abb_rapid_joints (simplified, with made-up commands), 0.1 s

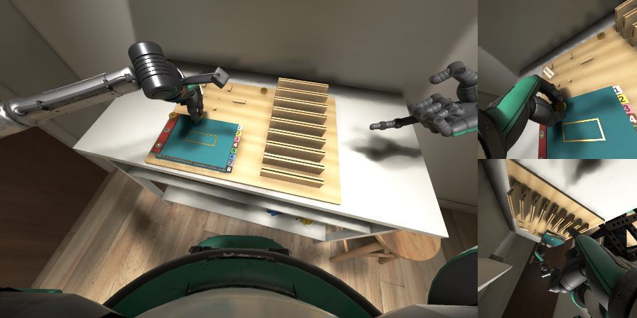R joints -10 55 36 110 -52 89 -56, 401 -306 239, 32 91 27, -7 31 -95, 56, tips 17 21 106, 26 143 97, 6 40 64, -10 38 59, -21 38 54. L joints 73 53 -73 125 41 -84 72, 483 130 87, 0 -1 -100, -100 -5 0, 16, tips 15 -27 125, 23 -58 125, 6 -57 125, -10 -43 56, -22 -42 51. Torso joints 233. Base. Head 1 52. Camera 131 2 446, 49 1 -87, 2 -100 0
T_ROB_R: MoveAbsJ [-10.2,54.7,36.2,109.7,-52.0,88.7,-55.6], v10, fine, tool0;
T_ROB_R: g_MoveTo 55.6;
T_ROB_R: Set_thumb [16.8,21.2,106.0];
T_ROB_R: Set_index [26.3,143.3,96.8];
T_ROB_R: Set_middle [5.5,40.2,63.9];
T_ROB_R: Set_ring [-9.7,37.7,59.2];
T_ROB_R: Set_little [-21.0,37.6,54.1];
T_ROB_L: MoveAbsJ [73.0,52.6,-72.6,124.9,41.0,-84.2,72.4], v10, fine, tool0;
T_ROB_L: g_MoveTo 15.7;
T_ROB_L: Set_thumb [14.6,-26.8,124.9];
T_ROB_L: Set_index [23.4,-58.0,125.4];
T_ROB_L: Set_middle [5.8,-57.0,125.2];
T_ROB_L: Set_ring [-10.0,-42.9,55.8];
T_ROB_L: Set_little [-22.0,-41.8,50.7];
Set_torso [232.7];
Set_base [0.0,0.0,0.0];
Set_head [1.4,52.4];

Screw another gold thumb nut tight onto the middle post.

T_ROB_R: MoveAbsJ [-10.2,54.7,36.2,109.8,-52.0,88.7,-55.6], v10, fine, tool0;
T_ROB_R: g_MoveTo 55.5;
T_ROB_R: Set_index [26.3,142.8,96.8];
T_ROB_R: Set_middle [5.5,39.9,64.6];
T_ROB_R: Set_ring [-10.0,37.7,59.5];
T_ROB_R: Set_little [-20.4,37.5,54.2];
T_ROB_L: MoveAbsJ [70.6,61.3,-70.6,130.4,40.9,-86.0,76.8], v400, fine, tool0;
T_ROB_L: g_MoveTo 0.9;
T_ROB_L: Set_thumb [16.8,-51.9,116.9];
T_ROB_L: Set_index [21.1,-45.8,120.5];
T_ROB_L: Set_middle [5.4,-47.1,120.3];
T_ROB_L: Set_ring [-10.1,-43.5,55.6];
T_ROB_L: Set_little [-21.6,-42.0,50.4];
